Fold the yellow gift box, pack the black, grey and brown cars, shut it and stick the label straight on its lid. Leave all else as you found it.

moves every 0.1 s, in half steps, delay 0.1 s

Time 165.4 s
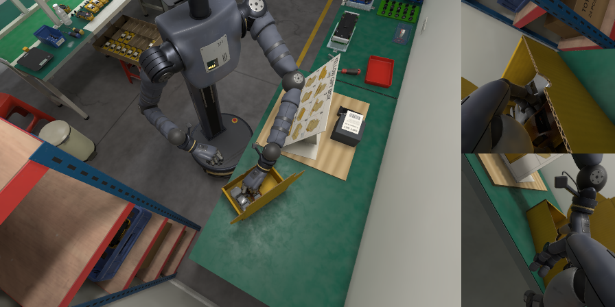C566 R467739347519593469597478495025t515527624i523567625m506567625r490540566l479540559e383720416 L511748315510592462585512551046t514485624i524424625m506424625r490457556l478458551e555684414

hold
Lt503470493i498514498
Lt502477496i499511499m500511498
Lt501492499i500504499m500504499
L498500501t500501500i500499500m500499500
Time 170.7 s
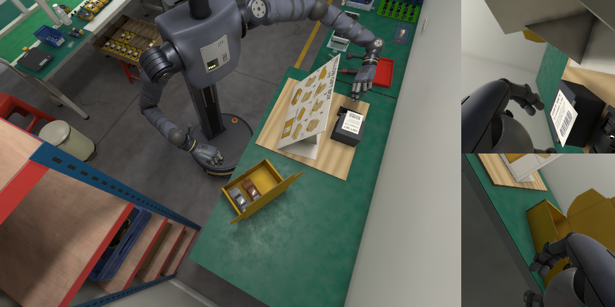C566 R467739347519593469597478495025t515527624i523567625m506567625r490540566l479540559e383720416 L639718419520578441570531565054t515488624i524419625m506418625r490460566l479461560e588667505

L470552524506480491500e477490553
L457546516504482492500e479484547
L455540510505484494500e482482537
L459538507504486495500e489486525
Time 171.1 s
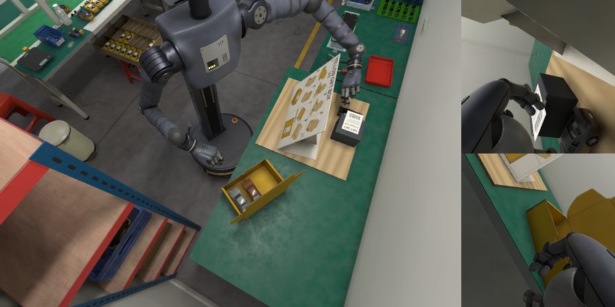C566 R467739347519593469597478495025t515527624i523567625m506567625r490540566l479540559e383720416 L633728424532578447562525574054t515488624i524419625m506418625r490460566l479461560e583665516

L466534504502488496500e490492520
L472526503502490496500e494498512
L483514500
hold
